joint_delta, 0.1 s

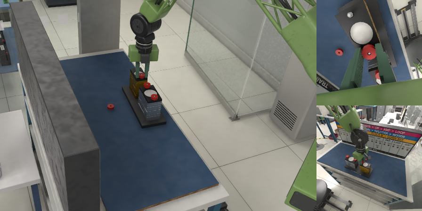R joints 4 49 102 0 28 41, 872 -53 133, 0 0 -100, -70 -72 0, 25. Torso joints 813. Base. Camera 181 993 973, 39 -68 -62, -83 -56 9

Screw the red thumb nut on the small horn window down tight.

R499500501499500702475 B500500500
